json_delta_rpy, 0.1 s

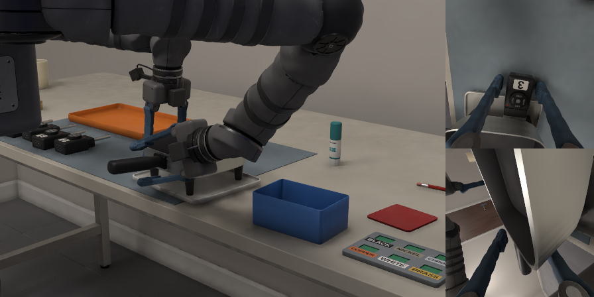R 408 77 63, -20 91 -37, -6 -39 -92, 52. L 552 209 29, -1 10 -99, 100 2 -1, 68. Camera -271 -943 449, 63 73 -28, 76 -65 -1

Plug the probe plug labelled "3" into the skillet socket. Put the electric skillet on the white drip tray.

{"right": {"position": {"x": -0.2, "y": -1.0, "z": 0.3}, "rotation": {"roll": -0.2, "pitch": 0.2, "yaw": 0.0}, "grip": 0.48}, "left": {"position": {"x": 0.0, "y": 0.1, "z": 0.5}}}
